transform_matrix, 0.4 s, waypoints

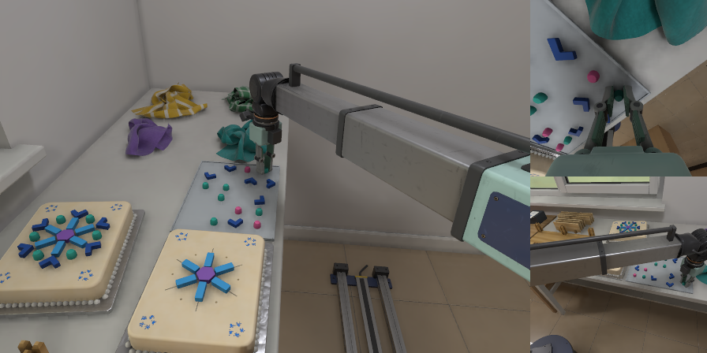R 936 -65 23, 0 0 -100, 17 -98 0, 16. Base. Camera 208 379 538, 72 -44 -54, -51 -86 3
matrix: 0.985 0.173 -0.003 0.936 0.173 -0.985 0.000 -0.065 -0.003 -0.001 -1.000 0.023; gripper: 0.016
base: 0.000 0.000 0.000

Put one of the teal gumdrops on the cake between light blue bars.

matrix: 0.999 0.054 -0.003 0.921 0.054 -0.999 0.000 -0.052 -0.003 -0.001 -1.000 0.067; gripper: 0.014
